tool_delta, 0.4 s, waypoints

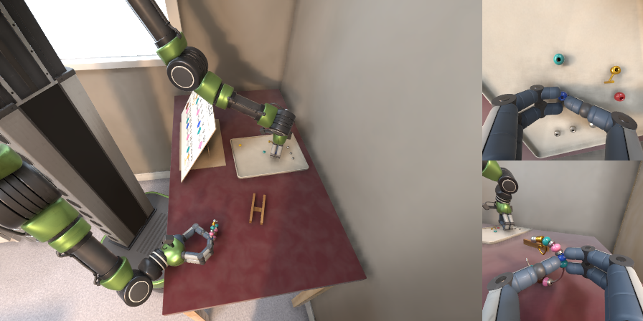R -70 674 249, 96 -4 29, 27 -19 -94, 5, tips 0 -11 128, 12 11 130, -12 11 130. L 172 724 643, -1 100 -3, 31 4 95, 2, tips 0 11 128, 12 -11 131, -12 -6 129. Base. Camera 732, 2 77 64, 100 -2 0

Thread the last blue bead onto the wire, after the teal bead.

R500500499500500501495t500503499i500495497m500497498 L501499476500500500498t500497499i500503498m500499502 B500500499
